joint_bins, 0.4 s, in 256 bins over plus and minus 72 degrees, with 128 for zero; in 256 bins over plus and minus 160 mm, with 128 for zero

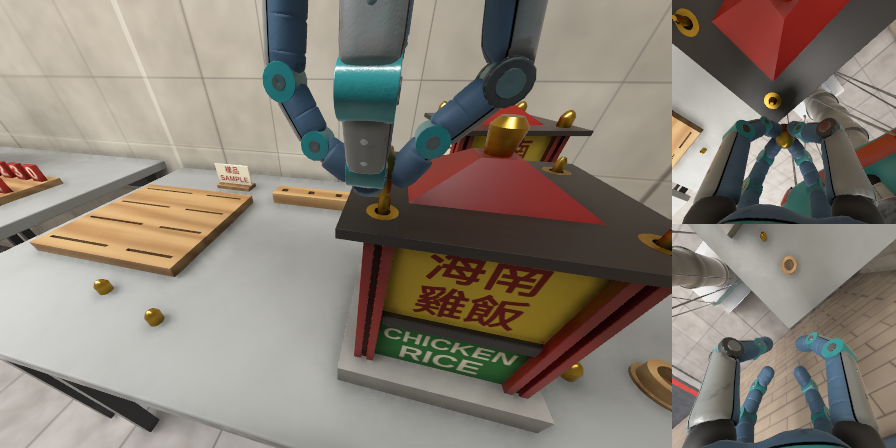R joints 108 114 -92 138 -68 89 -51, 271 -397 321, 0 0 -100, 8 -100 0, 37, tips 0 -25 123, 25 0 124, 0 25 123, -25 0 123. L joints 91 29 -64 124 -83 95 26, 269 33 268, -1 0 -100, 3 -100 0, 11, tips 0 13 121, 12 0 120, 0 -11 120, -13 0 120. Torso joints 418. Base. Head 15 35. Camera 162 23 307, 79 21 -57, 26 -97 0

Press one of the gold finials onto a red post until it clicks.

128 128 128 128 128 128 128 74 128 128 128 128 128 128 128 128 128 128 128 128 140 103 127 94 128 128 121 0 128 128 128 128 128 128 128 128 128 128 128 128 128 128 128 128 128 128
